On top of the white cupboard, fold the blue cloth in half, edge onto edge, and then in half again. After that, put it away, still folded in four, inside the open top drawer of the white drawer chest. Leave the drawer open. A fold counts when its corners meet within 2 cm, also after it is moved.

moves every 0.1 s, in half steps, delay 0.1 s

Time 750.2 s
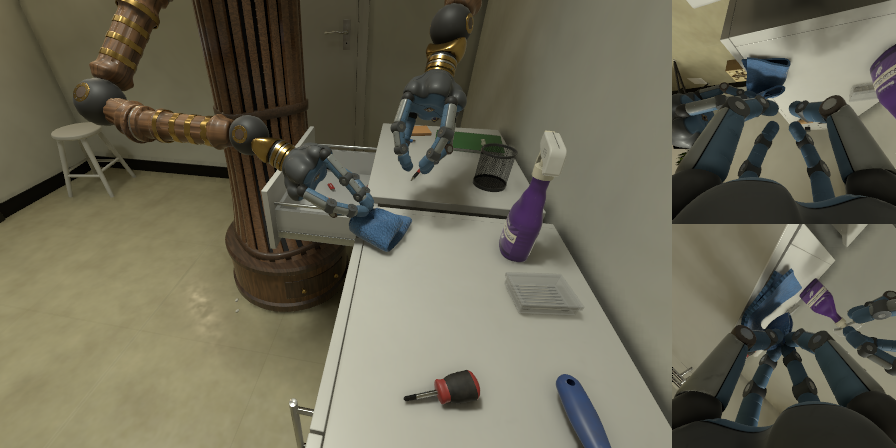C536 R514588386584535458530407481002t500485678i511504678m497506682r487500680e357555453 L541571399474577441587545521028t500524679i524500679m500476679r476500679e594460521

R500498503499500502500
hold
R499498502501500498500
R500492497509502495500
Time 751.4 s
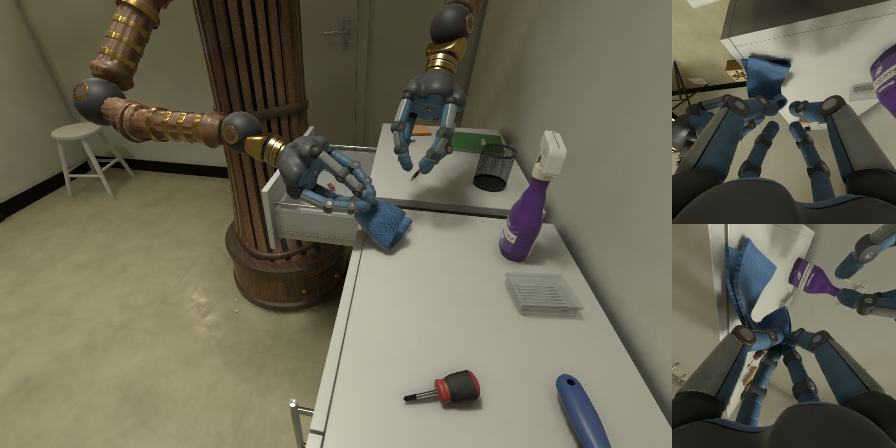C536 R514580381586530460509412452002t500485678i511503678m498506682r487501679e358555453 L541571399474577441587545521028t500524679i524500679m500476679r476500679e595460521

R504464475523506480500
R505464471522504482500
R506462469521502483500
R505462468517502485500
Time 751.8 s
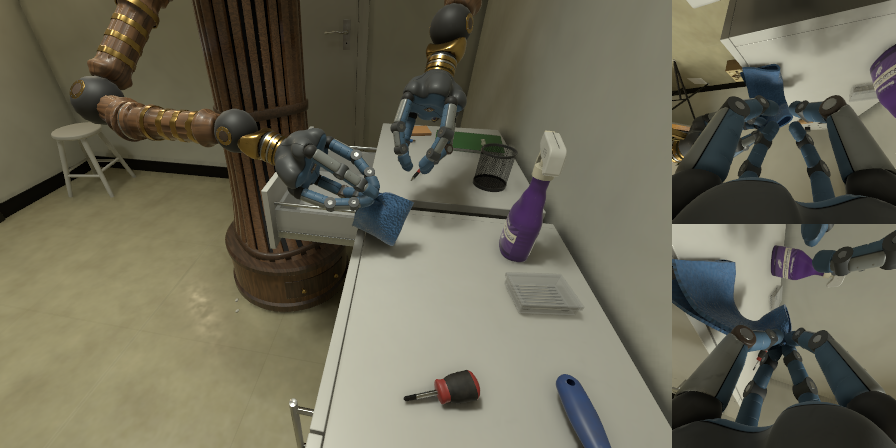C536 R515573375589525461494422437002t500485678i511503679m499506682r487501679e359552450 L541571399474577441587545521028t500524679i524500679m500476679r476500679e595460521

R504464465514502488500
R506468464507502491500
R503470461501500496500
R504472462
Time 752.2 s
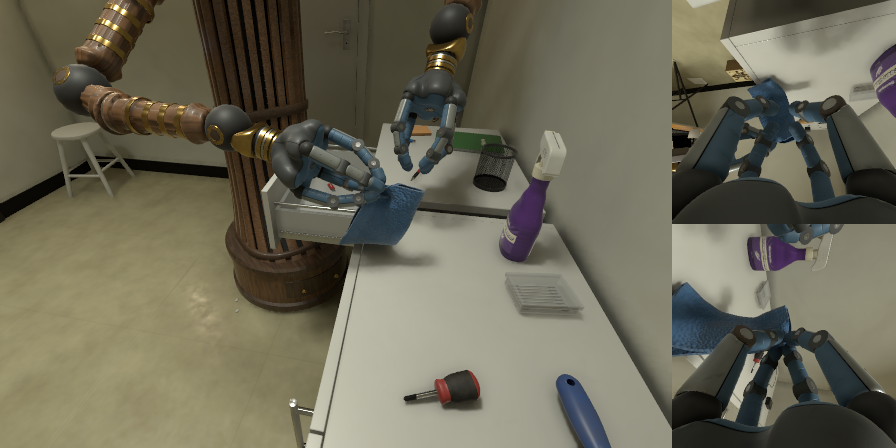C536 R516566366590521462486431429002t500485678i512503679m499506682r487501679e359545441 L541571399474577441587545521028t500524679i524500679m500476679r476500679e595460521

R504474460498500499500
R504474460498500496500
R503474461
R502480471498498499500
